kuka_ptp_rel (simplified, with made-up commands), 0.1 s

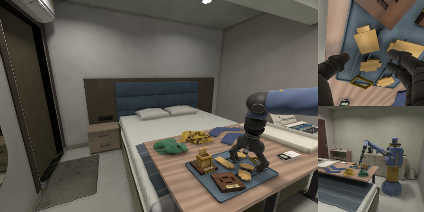R joints 35 122 -37 125 -74 7 101, 400 -757 77, 12 -22 -97, 98 16 9, 80, tips 0 -58 177, 15 45 178, -15 45 178. Torso joints 456. Base. Head -32 13. Camera 131 -58 525, 83 -51 -22, -52 -85 0

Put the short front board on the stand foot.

PTP_REL {A1 -1.32, A2 0.59, A3 -0.10, A4 0.22, A5 1.31, A6 -0.35, A7 0.28}
GRIP(68.2)
SET_thumb({thumb_x 0.0, thumb_y 2.9, thumb_z 0.0})
SET_index({index_x 0.0, index_y -2.1, index_z 0.0})
SET_middle({middle_x 0.0, middle_y -2.1, middle_z 0.0})
